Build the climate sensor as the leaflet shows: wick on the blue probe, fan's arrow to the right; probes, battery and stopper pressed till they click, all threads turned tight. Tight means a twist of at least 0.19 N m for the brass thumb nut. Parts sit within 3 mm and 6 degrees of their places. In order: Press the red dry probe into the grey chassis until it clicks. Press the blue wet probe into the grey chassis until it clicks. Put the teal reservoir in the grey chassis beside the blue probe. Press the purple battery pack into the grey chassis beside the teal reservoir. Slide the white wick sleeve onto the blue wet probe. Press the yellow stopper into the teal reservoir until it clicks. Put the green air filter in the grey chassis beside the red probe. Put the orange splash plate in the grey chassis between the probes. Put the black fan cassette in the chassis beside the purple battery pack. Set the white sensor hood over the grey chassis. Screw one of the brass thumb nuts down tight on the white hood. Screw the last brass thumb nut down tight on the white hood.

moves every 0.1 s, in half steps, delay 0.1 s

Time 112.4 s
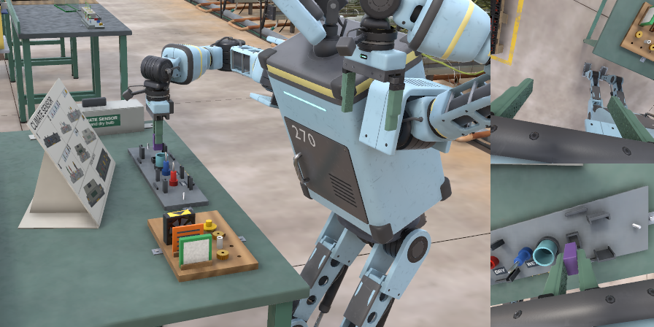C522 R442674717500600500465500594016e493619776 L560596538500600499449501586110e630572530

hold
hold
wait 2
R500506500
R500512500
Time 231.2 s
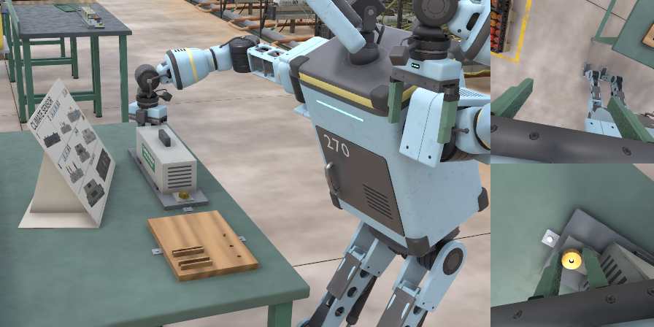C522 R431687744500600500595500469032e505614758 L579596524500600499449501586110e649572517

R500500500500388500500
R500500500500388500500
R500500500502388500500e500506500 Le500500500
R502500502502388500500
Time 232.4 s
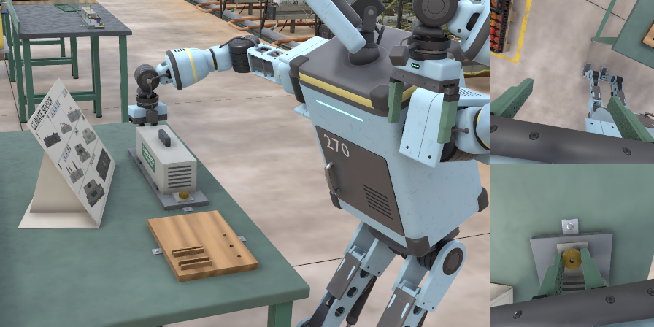C522 R431686744500600500591500542025e505614758 L579596524500600499449501586110e649572517

R500500500500612500500
R502502500500612502500e504506502 Le500500500
R502502500500612502500
R502500500500612500500
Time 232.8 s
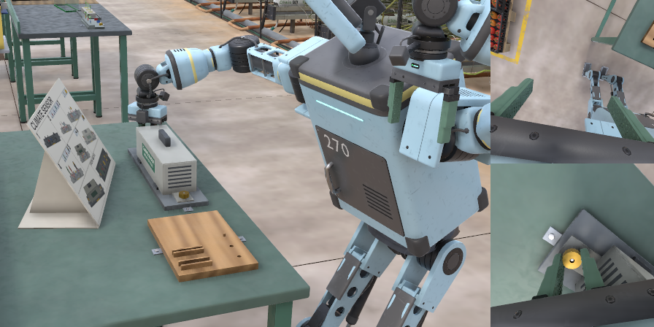C522 R431687744500600500591500459025e505614758 L579596524500600499449501586110e649572517

R502500500500612500500
R502500500500612500500
R502500500500612500500
R504500500500612500500
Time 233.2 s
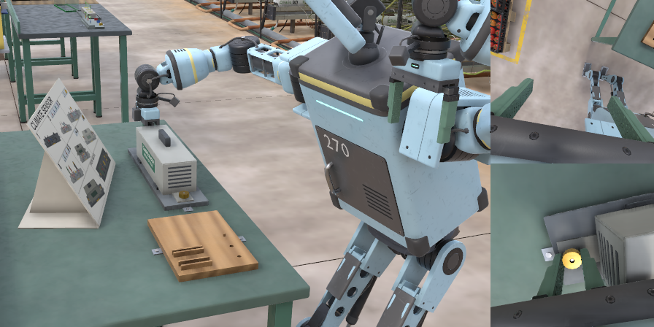C522 R430687744499600500529500404025e505614758 L579596524500600499449501586110e649572517

R504500500500612500500
R504500498500612500500
R504500498498612500500
R502500498498612500500
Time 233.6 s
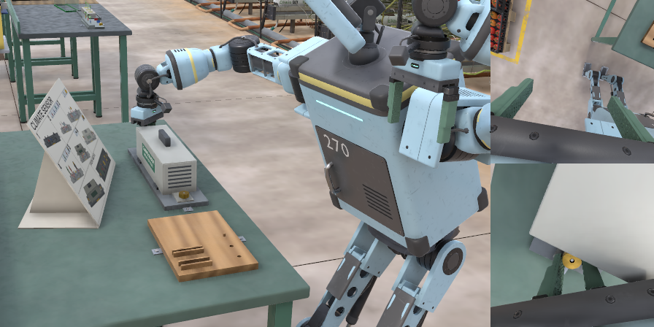C522 R430687744499600500446500416025e505614758 L579596524500600499449501586110e649572517

R502500498498612498500
R502500498500612500500
R502500498500612500500e502506502 Le500500500
R502500498498612500500
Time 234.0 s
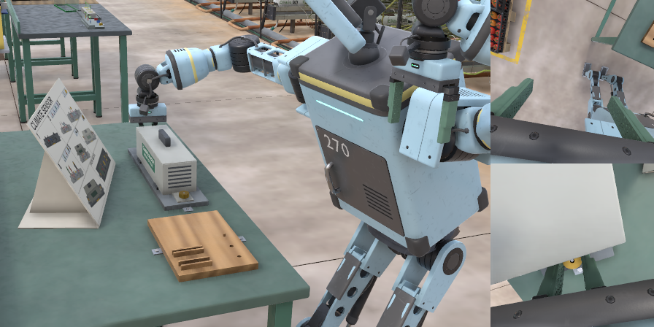C522 R431687744500600500401500485025e505614758 L579596524500600499449501586110e649572517

R502500498498612500500
R502500498500612500500
R500500498500590500500
R500500498500546500500
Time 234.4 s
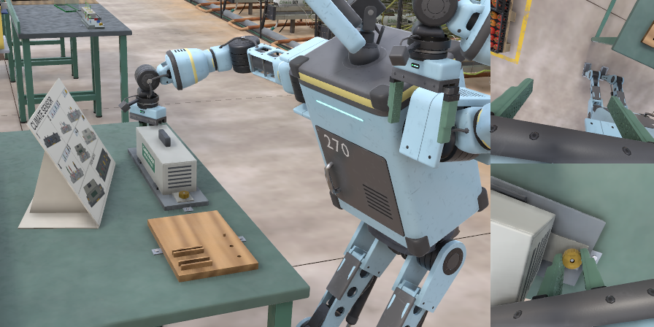C522 R431687744500600500424500565025e505614758 L579596524500600499449501586110e649572517

hold
hold
R500500498500452500510
R500500498500404500506
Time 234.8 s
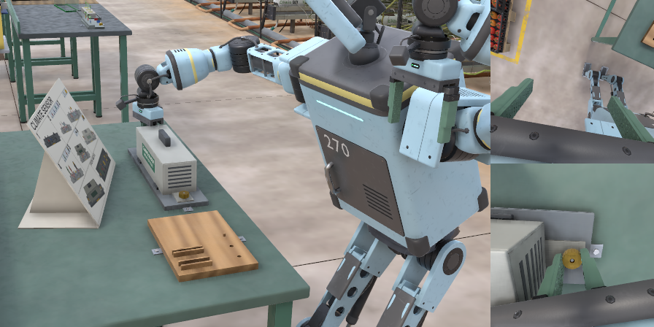C522 R431687744500600500439500579025e505614758 L579596524500600499449501586110e649572517

R500500500500388500500
R500500502500388500500
R500500502500388500500
R500500500500388500500
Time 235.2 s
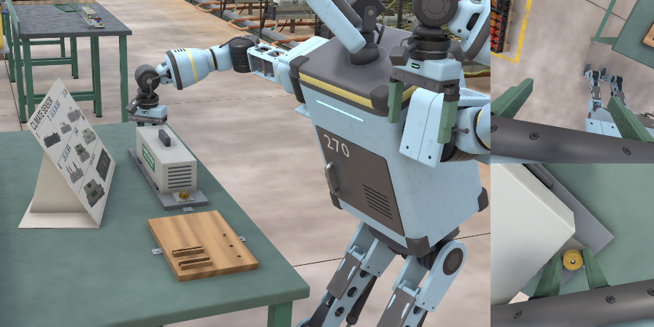C522 R431687744500600500401500513031e505614758 L579596524500600499449501586110e649572517

R500500500500388500500
R500500500500388500500e500508500 Le500500500
R500500500500388500500
R500500498500388500500
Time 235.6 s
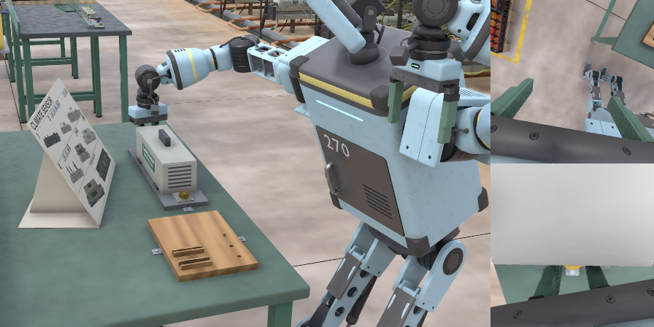C522 R431687744500600500425500433031e505614758 L579596524500600499449501586110e649572517

R502502500502388498500
R500500500500388500500
R500500500500388500500
R500500500500388500500
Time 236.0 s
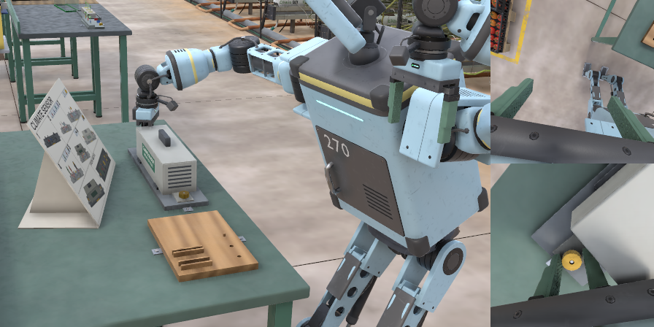C522 R431687744500600500502500400031e505614758 L579596524500600499449501586110e649572517

R498500500500388500500
R500500500500388500500
R500500500500388500500
R500500500500388498500
